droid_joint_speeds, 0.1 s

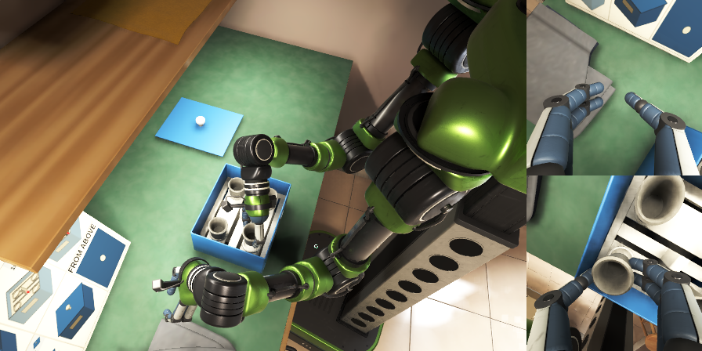R joints -51 21 98 50 -99 115, 327 253 120, -7 18 -98, 66 -73 -19, 42, tips 0 -32 144, 12 28 146, -12 27 146. L joints 54 -1 130 47 -105 89, 398 498 141, 36 31 -88, 64 -77 -1, 30, tips 0 24 145, 12 -23 147, -12 -23 146. Torso joints 588. Base. Camera 183 618 934, 21 -54 -81, -88 -47 9

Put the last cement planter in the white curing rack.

[-0.02, 0.00, -0.03, -0.01, 0.03, -0.02, 0.78, 0.000, 0.000, 0.000, 0.000, 0.000, 0.000, 0.000, 0.000, 0.000, 0.00, 0.00, 0.00, 0.00, 0.00, 0.00, 0.77, 0.000, 0.000, 0.000, 0.000, 0.000, 0.000, 0.000, 0.000, 0.000, 0.000, 0.000, 0.000, 0.00]
